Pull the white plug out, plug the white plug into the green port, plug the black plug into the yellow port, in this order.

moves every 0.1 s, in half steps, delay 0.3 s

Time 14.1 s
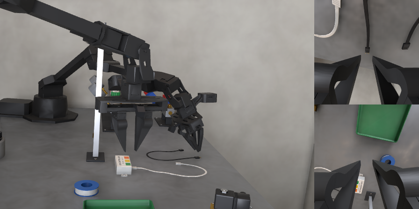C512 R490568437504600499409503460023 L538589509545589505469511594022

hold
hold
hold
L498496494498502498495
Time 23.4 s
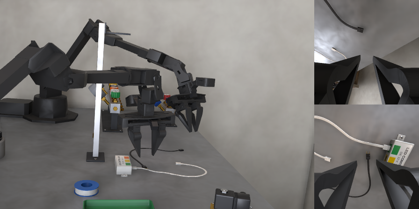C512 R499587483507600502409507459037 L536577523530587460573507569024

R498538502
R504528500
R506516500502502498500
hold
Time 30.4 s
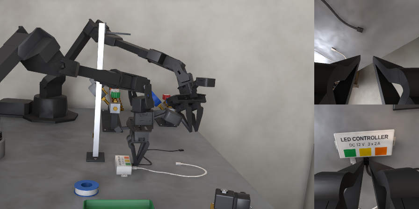C512 R494592479509600499485502599009 L536577523530587460573507569024

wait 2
R475454523
R471454524
R460456528508494500500
R452458531508494502500
R446462533508492504500
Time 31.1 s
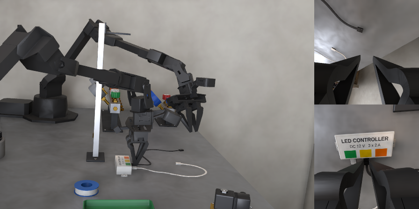C512 R493592479509600499485502599009 L536577523530587460573507569024

R442464535
R442464535
R440466537508492504500
hold
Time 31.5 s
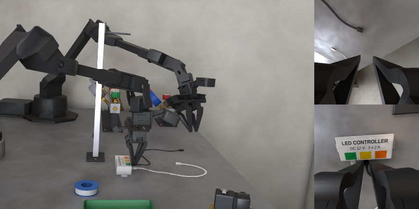C512 R493592479508600499485502599009 L536577523530587460573507569024

hold
R473454522508496498500
R501444512510500495514
R509442511510500493500
R514440507
hold
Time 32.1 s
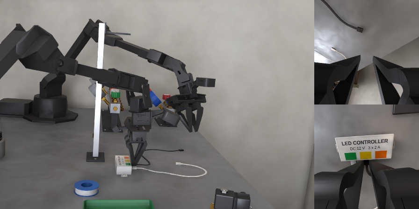C512 R493592479509600499485502599009 L536577523530587460573507569024

hold
hold
R512440509
R511430511
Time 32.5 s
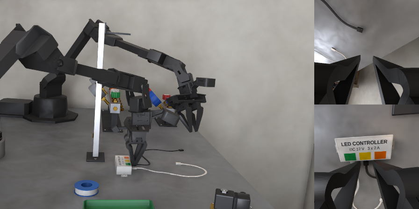C512 R492592479509600499485502599023 L536577523530587460573507569024

R513418511
R515400511
R518382509
R518364503512500493500
R518350495
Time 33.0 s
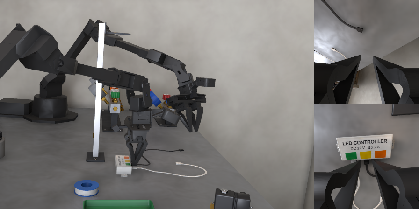C512 R493591479509600499485502599023 L536577523530587460573507569024

R515348491
R513354489
R509372490
R506392494
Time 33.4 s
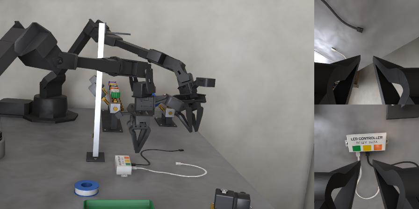C512 R494581478508600499485502599023 L536577523530587460573507569024

R504410498
hold
hold
hold
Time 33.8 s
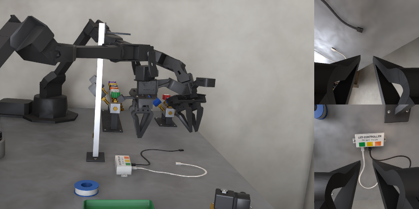C512 R495571476508600499485502599023 L536577523530587460573507569024

hold
hold
hold
hold
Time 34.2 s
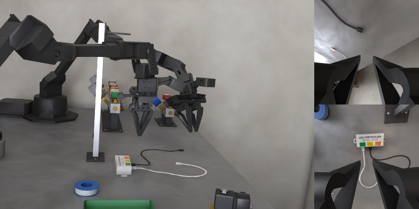C512 R494570476508600499485502599023 L536577523530587460573507569024

hold
hold
hold
hold
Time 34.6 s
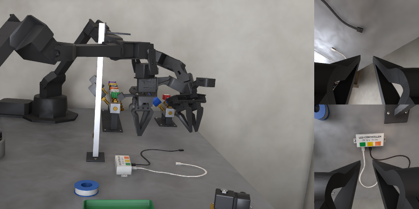C512 R495570476508600499485502599023 L536577523530587460573507569024

hold
hold
hold
hold
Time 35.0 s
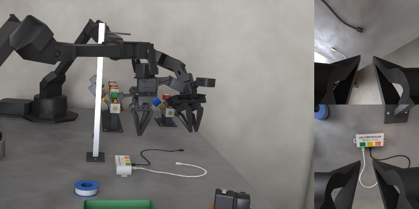C512 R495570476508600499485502599023 L536577523530587460573507569024

done
